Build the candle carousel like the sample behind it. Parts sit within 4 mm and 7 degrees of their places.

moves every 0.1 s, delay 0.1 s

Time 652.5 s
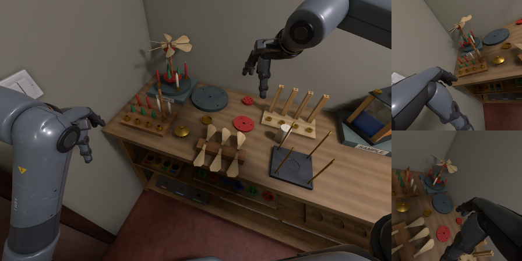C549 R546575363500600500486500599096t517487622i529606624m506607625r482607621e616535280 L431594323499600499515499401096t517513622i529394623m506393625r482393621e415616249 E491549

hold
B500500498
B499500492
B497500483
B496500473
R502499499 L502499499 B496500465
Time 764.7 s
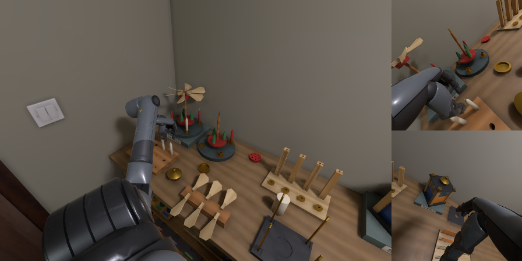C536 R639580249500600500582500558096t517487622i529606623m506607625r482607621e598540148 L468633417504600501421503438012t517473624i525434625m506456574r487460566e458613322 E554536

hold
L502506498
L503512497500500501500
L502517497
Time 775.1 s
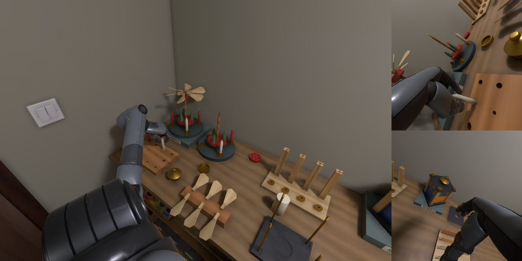C536 R639580249500600500582500558096t517487622i529606623m506607625r482607621e598540148 L458643424502594533405512472005t517469623i525438625m506457575r487459567e452612320 E554536

Li499504500
Lt500496500i499504500
Lt501500500i500501500
Lt501496499i500504498m500500499r500500499
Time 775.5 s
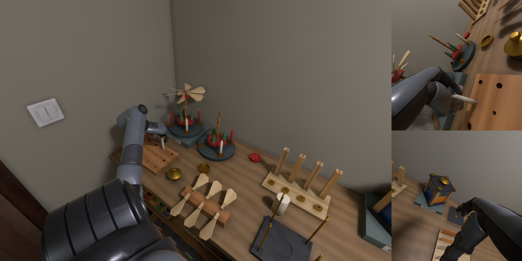C536 R639580249500600500582500558096t517487622i529606623m506607625r482607621e598540148 L458643424502594533405512472002t516467624i525441625m506457575r487459567e452612320 E554536

Lt501494498i500506497m500500497r500500497
L500499500t501493498i500507498
L500493500m500500497r500500497
L501486499m500500497r500500497
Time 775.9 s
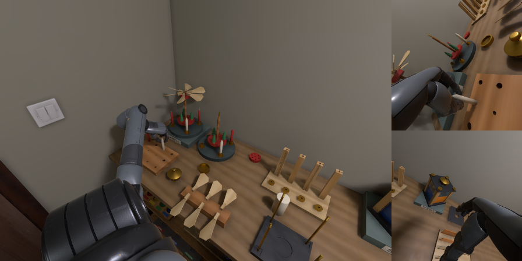C536 R639580249500600500582500558096t517487622i529606623m506607625r482607621e598540148 L458642424502594533405512472000t516466623i524442625m506456572r487459564e452612320 E554536

L503484495m500500497
L507485490m500500497r500500497
L515487480500499500500e508514485
L523489471m500500497r500499497e512520477
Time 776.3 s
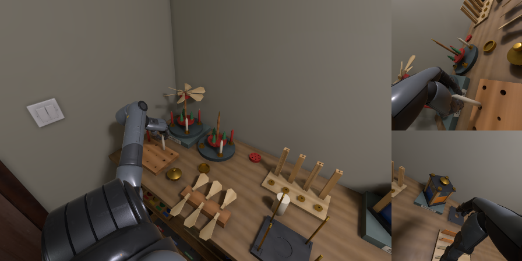C536 R639580249500600500582500558096t517487622i529606623m506607625r482607621e598540148 L460636421502594534405512472000t516466623i524442625m506456568r487459561e452613319 E554536

L528489470500498500500e513519476
L532488477500497500500e515514481
L539489493500497499500
L544490509500497499500
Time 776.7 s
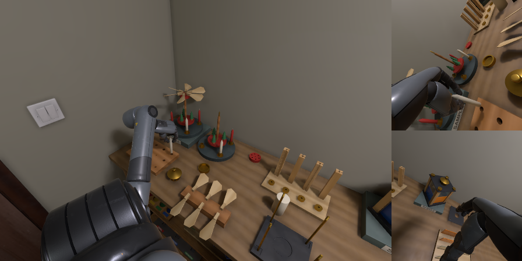C536 R639580249500600500582499558096t517487622i529606623m506607625r482607621e598540148 L476631411501594534406512468000t516466623i524442625m506456566r487458558e460621310 E554536

L544492521499497500500
L541493528499497500500
L539494532500497500500
L537494534501497500500e523484526
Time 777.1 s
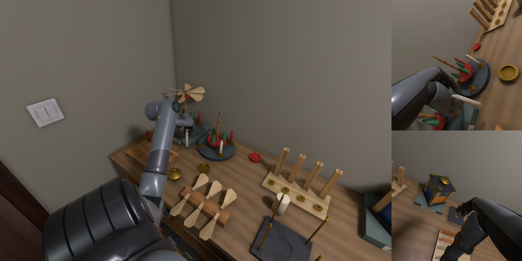C536 R639580249500600500582500558096t517487622i529606623m506607625r482607621e598540148 L494628421499594533408512463000t516466623i524442625m506456566r487458558e468617318 E554536

L536495536501497500500e525481526
L536497537501496500500
L536499537501496500500
L536501536501497500500
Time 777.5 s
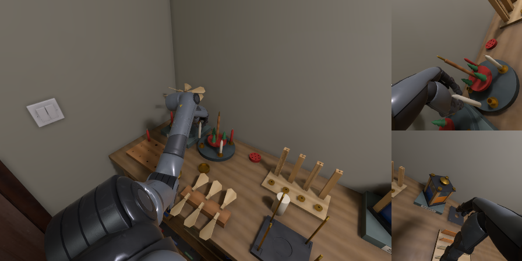C536 R639580249500600500582499558096t517487622i529606623m506607625r482607621e598540148 L510626437497594533410512459000t516466623i524442625m506456566r487458558e478607330 E554536

L534505533501497500500
L531509530501497500500
L524512523
L516512515
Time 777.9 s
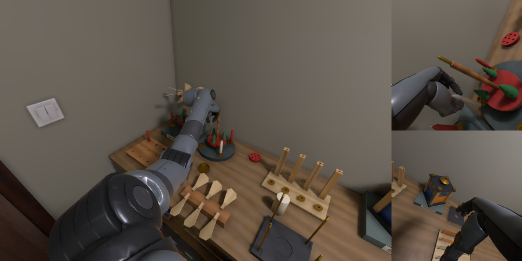C536 R639580249500600500582499558096t517487622i529606623m506607625r482607621e598540148 L523630450495594533411511456000t516466623i524442625m506456566r487458558e487593339 E554536

L508508507
hold
hold
hold
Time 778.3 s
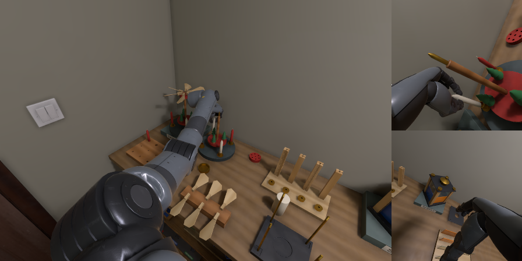C536 R639580249500600500582500558096t517487622i529606623m506607625r482607621e598540148 L526631452496594534411512456000t516466623i524442625m506456566r487458558e489590341 E554536

hold
hold
L500501500500500499500
L500502500500500498500
L500502500500500498500
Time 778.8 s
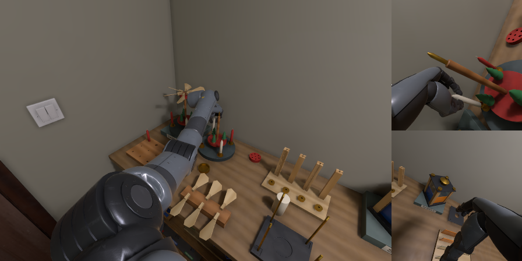C536 R639580249500600500582500558096t517487622i529606623m506607625r482607621e598540148 L526632452497594534411513456000t516466623i524442625m506456566r487458558e489590341 E554536

L500502500500500498500
L500503500
L500503500
L500503500
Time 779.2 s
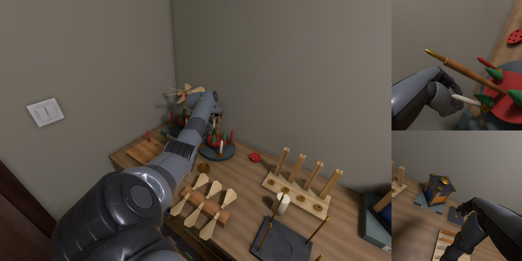C536 R639580249500600500582500558096t517487622i529606623m506607625r482607621e598540148 L526633452499594534412515456000t516466623i524442625m506456566r487458558e489591340 E554536

L500504500
L500503500
hold
hold
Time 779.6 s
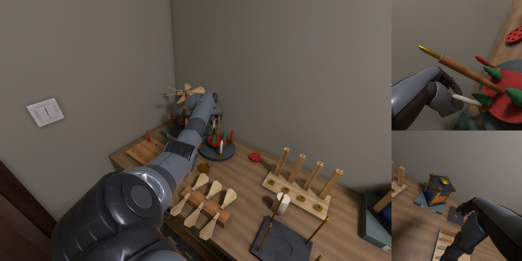C536 R639580249500600500582500558096t517487622i529606623m506607625r482607621e598540148 L526635452499594534412515456000t516466623i524442625m506456566r487458558e489591340 E554536

L500503500499500501500
L500507500498500501500
L500508500
L500507500
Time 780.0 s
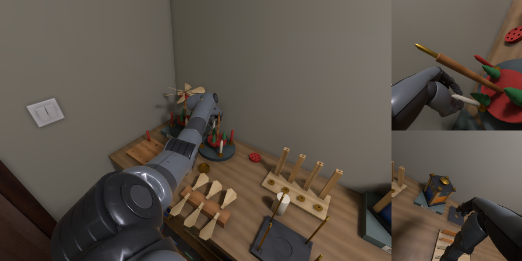C536 R639580249500600500582500558096t517487622i529606623m506607625r482607621e598540148 L526637452498595532411513456000t516466623i524442625m506456566r487458558e489589341 E554536

L500504500
hold
hold
hold
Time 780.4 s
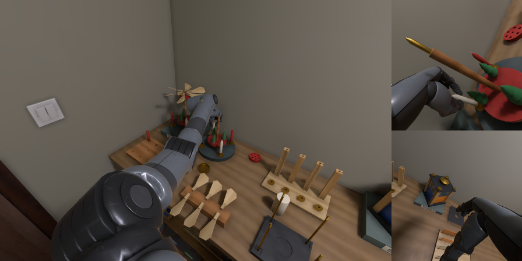C536 R639580249500600500582500558096t517487622i529606623m506607625r482607621e598540148 L526638452498595532411513456000t516466623i524442625m506456566r487458558e490589341 E554536

L501501500
hold
hold
hold
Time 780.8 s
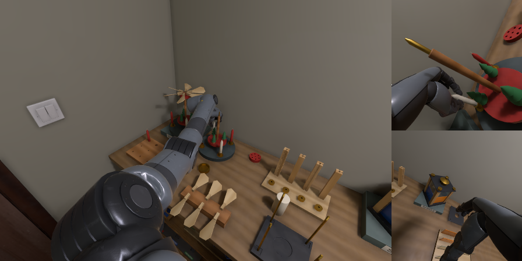C536 R639580249500600500582500558096t517487622i529606623m506607625r482607621e598540148 L526638452498595532411513456000t516466623i524442625m506456566r487458558e490589342 E554536

Lt501497499i500503499
L500501500500499500500t501500500i500501500
Lt500501500i500499500
L500500500500500500500t500502500i500498500
L500493500t500502500i500498500
L500485500t500503500i500497500
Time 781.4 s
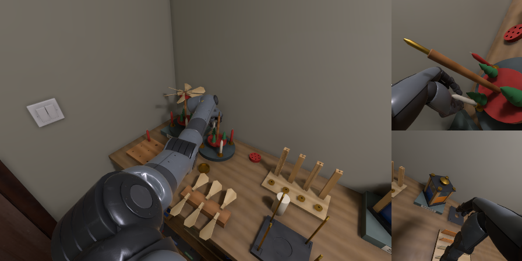C536 R639580249500600500582500558096t517487622i529606623m506607625r482607621e598540148 L526638451498595532412513455003t516468623i525440625m506456566r487458558e490589341 E554536

L499480499t500505500i500494500m500500503r500501503
L499477497m500500506r500501505
L499470492499500500500t501503500m500500506r500501506
L498463486499499500500m500500505r500500505
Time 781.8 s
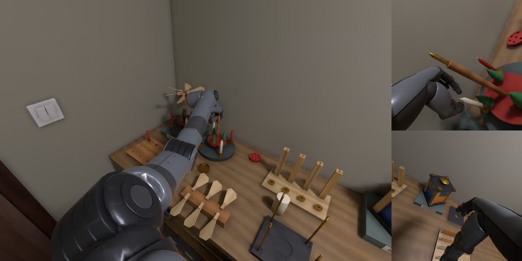C536 R639580249500600500582500558096t517487622i529606623m506607625r482607621e598540148 L526629451498595532412513455010t516472623i525435625m506457570r487459562e489591340 E554536

L497456482498496499500m500500503r500500504e501512493
L495453480497494498500m500500502
L488453480497493498500
L479459480496492498500m500500501
